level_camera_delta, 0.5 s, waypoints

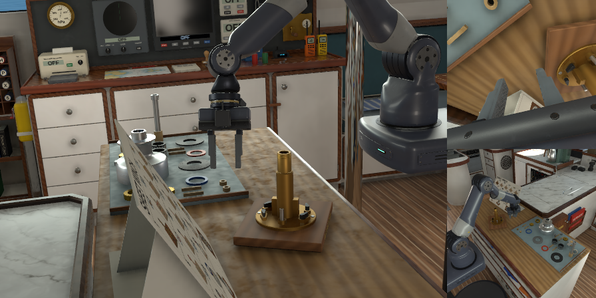R -18 402 1165, -4 94 -34, 99 0 -12, 44. Base. Camera 1368, -2 30 95, 100 6 0

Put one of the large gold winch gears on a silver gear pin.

R361529580500524501506 B500500500
